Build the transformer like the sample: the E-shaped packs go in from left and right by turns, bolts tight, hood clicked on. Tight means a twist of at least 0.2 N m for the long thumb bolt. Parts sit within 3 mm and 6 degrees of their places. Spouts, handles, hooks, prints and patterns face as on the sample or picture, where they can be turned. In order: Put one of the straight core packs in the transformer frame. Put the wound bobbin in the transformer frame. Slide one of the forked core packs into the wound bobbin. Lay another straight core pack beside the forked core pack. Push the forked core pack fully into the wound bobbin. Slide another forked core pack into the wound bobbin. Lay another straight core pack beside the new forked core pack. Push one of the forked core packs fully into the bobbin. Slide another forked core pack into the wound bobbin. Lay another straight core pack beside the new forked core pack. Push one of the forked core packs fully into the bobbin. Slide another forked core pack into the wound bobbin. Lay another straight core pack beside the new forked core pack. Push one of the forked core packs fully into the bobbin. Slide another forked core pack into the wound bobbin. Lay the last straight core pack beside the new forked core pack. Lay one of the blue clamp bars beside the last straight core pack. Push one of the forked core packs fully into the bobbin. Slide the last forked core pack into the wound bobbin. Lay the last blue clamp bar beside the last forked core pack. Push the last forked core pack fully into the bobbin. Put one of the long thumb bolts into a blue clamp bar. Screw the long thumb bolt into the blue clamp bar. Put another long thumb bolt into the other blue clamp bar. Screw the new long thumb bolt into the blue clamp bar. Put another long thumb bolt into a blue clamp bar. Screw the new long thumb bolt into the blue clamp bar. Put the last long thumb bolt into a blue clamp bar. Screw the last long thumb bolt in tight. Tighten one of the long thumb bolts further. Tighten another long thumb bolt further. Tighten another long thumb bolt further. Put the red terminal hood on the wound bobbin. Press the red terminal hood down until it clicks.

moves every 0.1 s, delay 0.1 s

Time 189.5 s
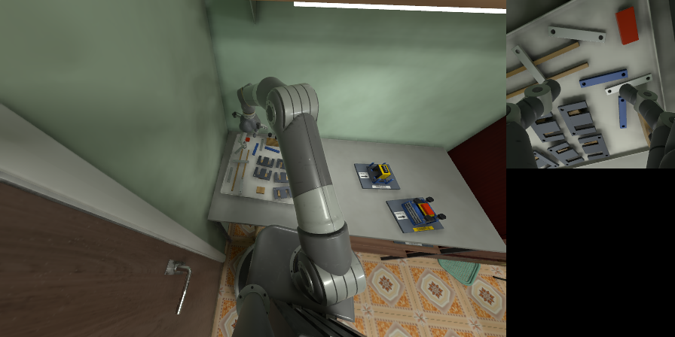C558 R492684416501600500559500581075t500449676i530622660m500548678r470625657e522567334

R469508509500503501500
R484512505
R493515502501500500500
R498510501
hold
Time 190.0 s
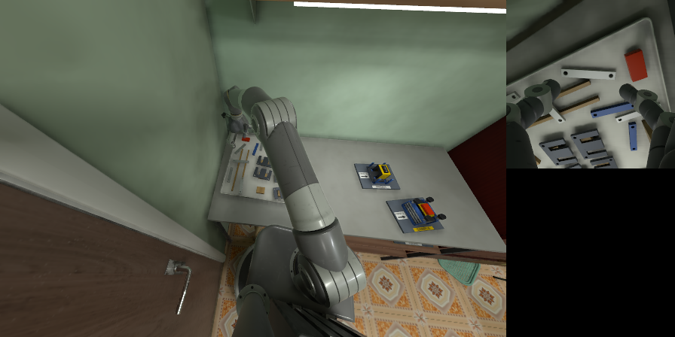C558 R479690420501600500562500579075t500449676i530622660m500548678r470625657e513578337

hold
hold
hold
R501507500
R502515500
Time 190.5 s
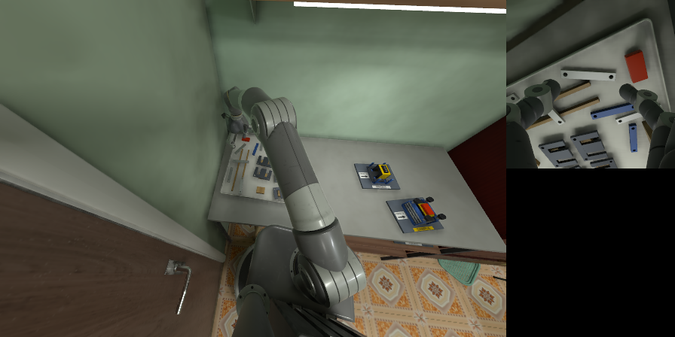C558 R479690420500600500562500579075t500449676i530622660m500548678r470625657e513578337

R502522500500501500500
R501525500
R500520500
R500513499500500501500
R500505500
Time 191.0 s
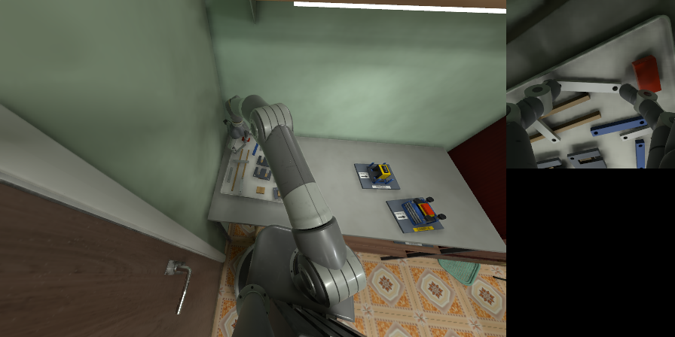C558 R480702420500600500562500578075t500449676i530622660m500548678r470625657e512584339

R501502500
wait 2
Rt500504500i500503497m500496500
Rt500505500m500495500
hold
Rt500501500m500499500
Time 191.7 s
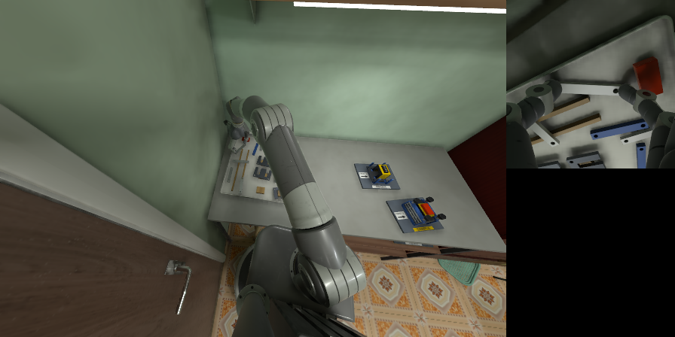C558 R480702420500600500562500578071t500452676i530621660m500546678r470625657e512585340

Rt500514498i500502498m500479496r500497503
Rt500527494i500499501m500459488r500493506
Rt500534491i500495504m500452483
Rt500530493i500493506m500457486r500492506
Rt500526494i500492506m500462488r500492506
Rt500524495i500493505m500465490r500492506
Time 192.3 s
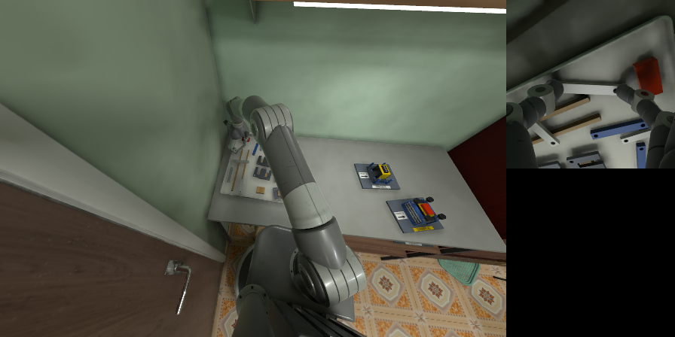C558 R480702420500600500562500578067t500453676i530616664m500543678r470618663e512585340

R501500500t500523495m500467491r500492505
R501497500t500521496i500499501m500469492r500492505
R500494500m500470492r500492505
R500494500t500520496i500501499m500471493r500492505
Rr500493504
